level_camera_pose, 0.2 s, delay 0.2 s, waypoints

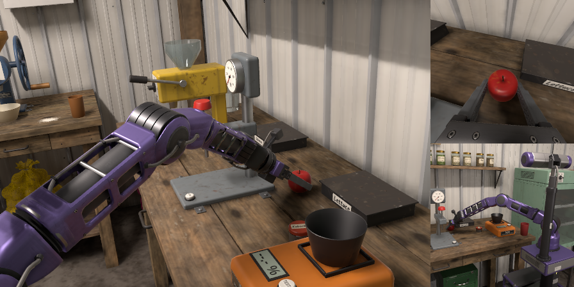R 196 536 1075, 67 63 39, 50 1 -87, 60. Camera 565, -3 35 94, 100 7 0
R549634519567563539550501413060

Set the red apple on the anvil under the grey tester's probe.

R547632519567563539549501413051
